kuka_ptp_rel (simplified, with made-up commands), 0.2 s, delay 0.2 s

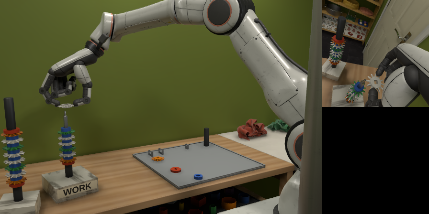R joints -26 32 65 16 73 -73, 627 430 264, -13 9 -99, 35 94 4, 22, tips 24 37 154, 24 97 156, 9 63 94, -14 59 84, -30 57 76. Torso joints 460. Base. Camera -384 588 448, 89 -42 -19, -43 -90 -1

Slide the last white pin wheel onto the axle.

PTP_REL {A1 -0.71, A2 -0.96, A3 1.53, A4 -0.24, A5 -1.08, A6 0.73}
GRIP(18.1)
